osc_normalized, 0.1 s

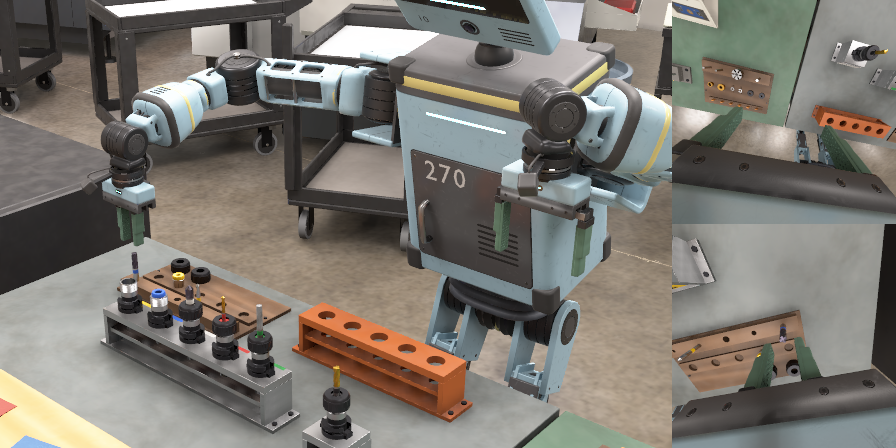R 417 -595 131, 0 -1 -100, 0 -100 1, 30. L 457 357 402, -1 -1 -100, 0 -100 1, 110. Base. Camera 1644 998 1021, -70 -59 -40, -65 76 0

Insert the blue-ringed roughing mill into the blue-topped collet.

[-0.006, 0.002, -0.063, 0.000, 0.000, 0.000, 0.45, 0.000, 0.000, 0.000, 0.000, 0.000, 0.000, -1.00, 0.000, 0.000, 0.000]
